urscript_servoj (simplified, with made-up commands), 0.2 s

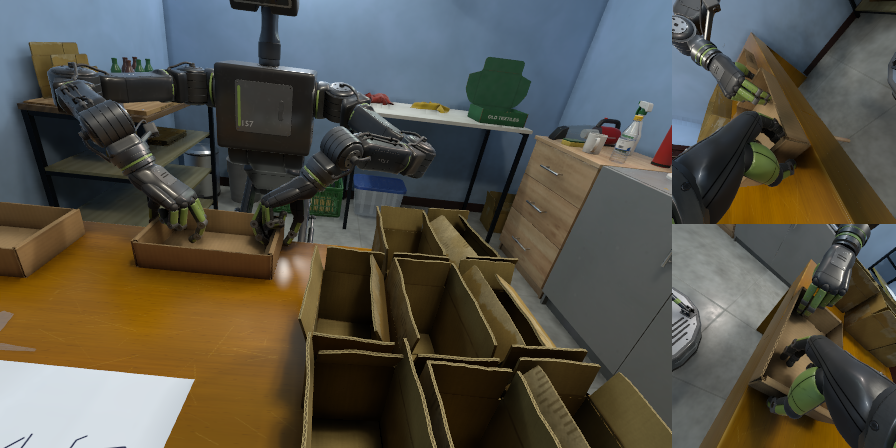R joints 91 33 -93 78 114 -64 -48, 531 -91 20, 1 -8 -100, 5 100 -8, 58, tips 15 12 124, 24 87 125, 7 83 125, -10 40 66, -21 39 59. L joints 70 41 -65 92 93 -66 -51, 528 114 22, 26 -1 -97, 1 100 -1, 26, tips 16 -31 123, 24 -73 125, 6 -71 125, -10 -41 62, -21 -39 57. Torso joints 234. Base. Camera 1134 191 384, -89 5 -46, 0 99 11
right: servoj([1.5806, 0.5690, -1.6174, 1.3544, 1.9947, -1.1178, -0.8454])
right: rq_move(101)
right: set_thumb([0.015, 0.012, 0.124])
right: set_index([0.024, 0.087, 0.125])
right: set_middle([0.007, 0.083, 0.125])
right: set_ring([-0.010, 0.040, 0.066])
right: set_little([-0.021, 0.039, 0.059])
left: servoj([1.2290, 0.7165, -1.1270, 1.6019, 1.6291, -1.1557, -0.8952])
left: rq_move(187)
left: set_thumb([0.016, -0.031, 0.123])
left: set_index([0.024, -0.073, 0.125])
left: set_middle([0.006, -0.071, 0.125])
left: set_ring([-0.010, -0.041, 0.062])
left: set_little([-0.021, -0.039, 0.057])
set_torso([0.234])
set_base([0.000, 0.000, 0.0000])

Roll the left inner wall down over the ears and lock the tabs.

right: servoj([1.5773, 0.5628, -1.6353, 1.3536, 1.9748, -1.1203, -0.8414])
right: rq_move(150)
right: set_thumb([0.016, 0.022, 0.123])
right: set_index([0.023, 0.082, 0.125])
right: set_middle([0.007, 0.078, 0.124])
right: set_ring([-0.010, 0.040, 0.063])
right: set_little([-0.021, 0.039, 0.057])
left: servoj([1.1828, 0.7512, -1.0905, 1.5929, 1.7018, -1.1095, -0.9653])
left: rq_move(227)
left: set_thumb([0.016, -0.032, 0.123])
left: set_index([0.024, -0.069, 0.125])
left: set_middle([0.006, -0.067, 0.124])
set_base([0.000, 0.000, 0.0005])
